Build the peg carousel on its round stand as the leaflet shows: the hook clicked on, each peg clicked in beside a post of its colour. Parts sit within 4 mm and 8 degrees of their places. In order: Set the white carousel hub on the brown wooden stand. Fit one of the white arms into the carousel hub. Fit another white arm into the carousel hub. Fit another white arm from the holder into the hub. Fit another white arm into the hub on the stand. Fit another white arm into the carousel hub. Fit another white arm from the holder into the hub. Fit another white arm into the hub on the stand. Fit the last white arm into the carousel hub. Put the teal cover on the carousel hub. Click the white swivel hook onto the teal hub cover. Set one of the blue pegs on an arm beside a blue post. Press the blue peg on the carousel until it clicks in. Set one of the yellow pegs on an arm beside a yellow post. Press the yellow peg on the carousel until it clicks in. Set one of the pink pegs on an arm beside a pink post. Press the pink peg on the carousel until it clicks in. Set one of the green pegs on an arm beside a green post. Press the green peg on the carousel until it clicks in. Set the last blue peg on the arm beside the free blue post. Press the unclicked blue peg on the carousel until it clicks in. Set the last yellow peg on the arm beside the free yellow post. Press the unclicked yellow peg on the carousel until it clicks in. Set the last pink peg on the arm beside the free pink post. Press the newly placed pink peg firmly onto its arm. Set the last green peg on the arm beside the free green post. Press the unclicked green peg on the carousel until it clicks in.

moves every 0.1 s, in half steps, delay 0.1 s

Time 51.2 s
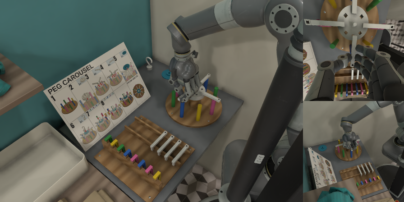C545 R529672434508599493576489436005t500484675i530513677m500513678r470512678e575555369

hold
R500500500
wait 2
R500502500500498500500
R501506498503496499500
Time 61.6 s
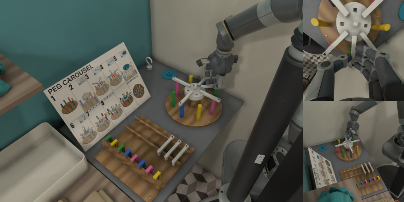C545 R566677453499599511491489599005t500484675i530513677m500513677r470513678e591551369

R500510500
R500508500
hold
hold
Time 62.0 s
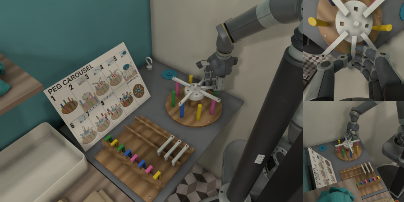C545 R566679453499599511490489599005t500484675i530513677m500513677r470513678e591552369

Rt500515493i500492497m500492497r500491497
R500498500t500499500i500499500m500499500r500499500
Rt500499500i500501500m500501500r500501500
R500496500t500498500i500503500m500503500r500503500
R501480498t500498500i500503500m500503500r500503500
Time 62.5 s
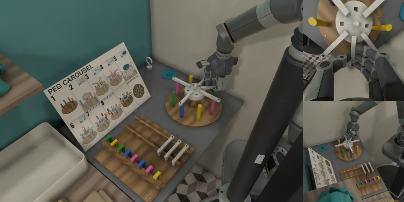C545 R566679453499599511490489599009t500481675i530515678m500514678r470514678e591552369

R496464495500498500500
R476460474500488500500i500502500m500502500r500502500
R453468449498478499500i500502500m500503500r500503500
R438482431498476499500t500499500i500502500
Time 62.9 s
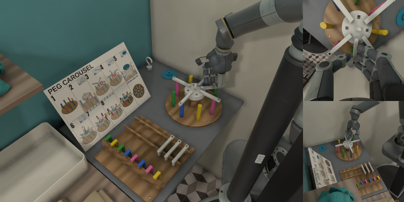C545 R562672449498599511484489598014t500480675i530517678m500517678r470517678e592550364

R430494425498476499500
R427500423497476501500
R426500420497476501500
R428500421500478500500
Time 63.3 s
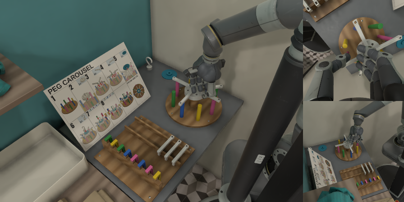C545 R547670432497599510466490593017t500479675i530519678m500519678r470519678e593548355

R428500421500478500500
R428500421497476501500
R427500423497476501500
R427502423499476502500
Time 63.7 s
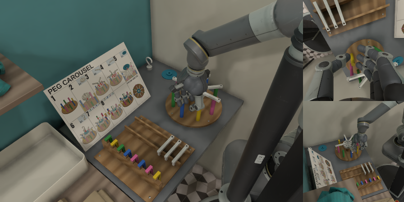C545 R530670414496599509450490586017t500479675i530519678m500519678r470519678e592548350

R428504421499476502500
R431512423499474502500
R436528430499472502500
R456556453499474502500
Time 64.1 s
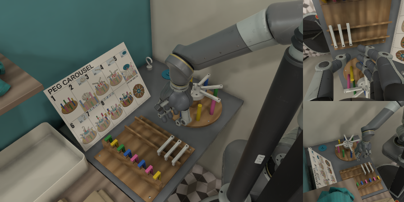C545 R515672397494599508434490574017t500479675i530519678m500519678r470519678e590548349

R480576479499478502500
R494570494499484502500
R500548500
R502524501
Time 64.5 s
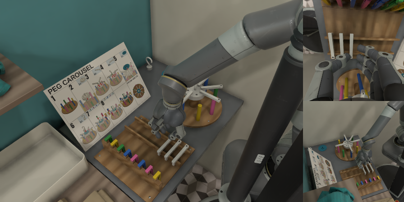C545 R510687393493599507424490564017t500479675i530519678m500519678r470519678e582550358

R502508501
hold
hold
R500514500
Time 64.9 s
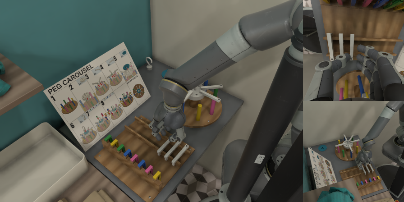C545 R510689393492599507424490564017t500479675i530519678m500519678r470519678e580551359

R500530500e480506511
R499534502
R499530502
R497524505
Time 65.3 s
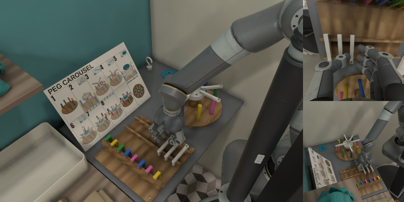C545 R510695393492599507424490564017t500479675i530519678m500519678r470519678e577552362

R494516506
R495506504
hold
hold
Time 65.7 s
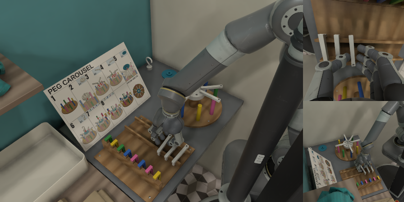C545 R509698394492599507424490564017t500479675i530519678m500519678r470519678e574554365

R500502500t500504500i500496500m500495500r500494499
hold
Ri500496500m500495500r500495500
Rt500504500i500495500m500495500r500496500
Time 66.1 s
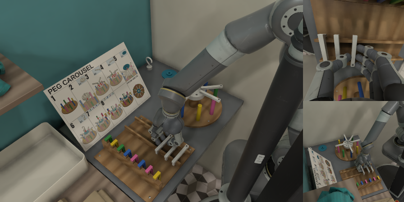C545 R509698394492599507424490564010t500482675i530516678m500515678r470515678e574554365

Rt500499500i500500501m500495500r500501500
R500498500t500510496i500495498m500495498r500495498
R501480498t500522489i500489495m500489495r500489495
R500456500500498500500t500532483i500484492m500484492r500484493
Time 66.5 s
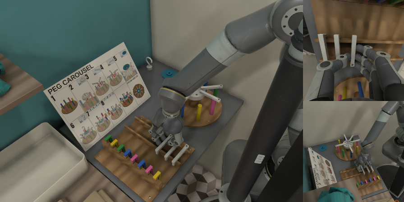C545 R509697394492599507424490564007t500482675i530514678m500513678r470513678e574554365

R502428501500490500500t500530484i500485493r500484493
R502408504500484500500
R507400516498478499500i500485494m500484493r500483493
R513402533498474499500
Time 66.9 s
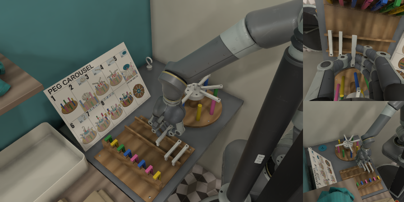C545 R509680394491599506419489557005t500484675i530513677m500513678r470513677e583550357

R524422562499472497500
R534448585499472497500
R539474597498474499500
R543490601500478500500
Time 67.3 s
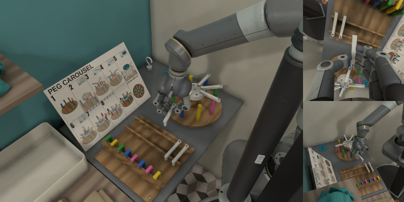C545 R515665409491599504409490539005t500484675i530513677m500513678r470513677e589548352

R542498603500480500500
R542500603501480498500
R542500603501480498500
R543500601502478501500
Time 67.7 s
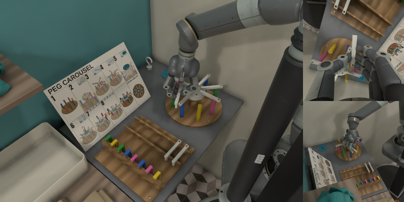C545 R524665432491600502403490524005t500484675i530513677m500513678r470513677e588550362

R544500602502478501500
R543500601502480501500
R540500602502480501500
R541502600500480500500
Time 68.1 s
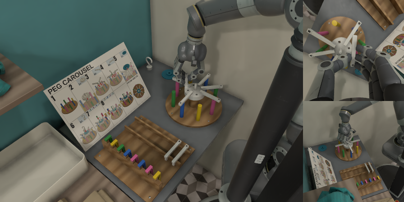C545 R534665454489599500401489508005t500484675i530513677m500513678r470513677e587554375

R539510592501480498500e496530562
R531522578502480501500e496530555
R516532544502486501500
R506536513503494499500m500483492
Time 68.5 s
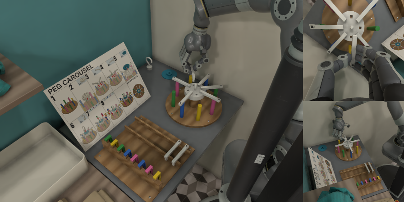C545 R542668473489599498401489493005t500484675i530513677m500513678r470513677e587561390

R498524499
R498508496502500501500
hold
hold
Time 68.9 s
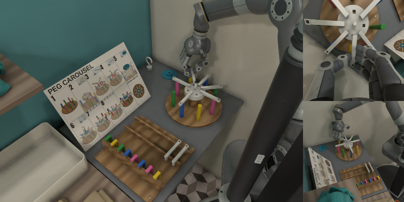C545 R542672473489599499401489491005t500484675i530513677m500513678r470513677e587563393

hold
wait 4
R500502500
R502506501501498503500
R502510501500496504500
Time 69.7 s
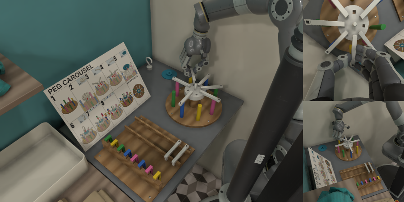C545 R542672473489599499401489491005t500484675i530513677m500513678r470513677e587562392

R502510501
R499510502
R498510499
R500510500
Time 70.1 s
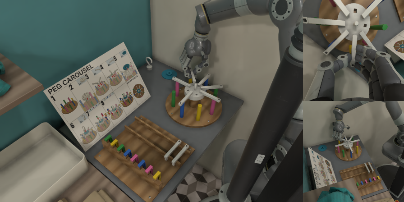C545 R542675473487599499401487490005t500484675i530513677m500513678r470513677e588563393

R500510500
R500512500
R500512500
R500510500
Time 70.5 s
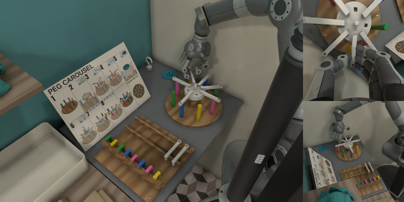C545 R542677473487599499401487490005t500484675i530513677m500513678r470513677e587564394

R500510500
R500508500
Ri500486495
hold
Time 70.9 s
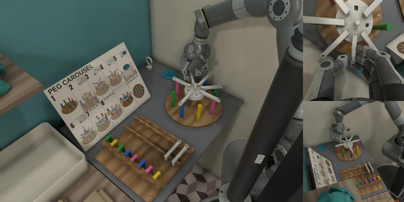C545 R542679473487599499401487490005t500484675i530513677m500513678r470513677e587564395

hold
Rt500515493i500493497m500491496r500492496
R500498500t500500499i500500499m500499500r500499500
Rt500499500i500501500m500501500r500501500
R502496501t500498500i500503500m500503500r500503500
R503480499t500498500r500503500
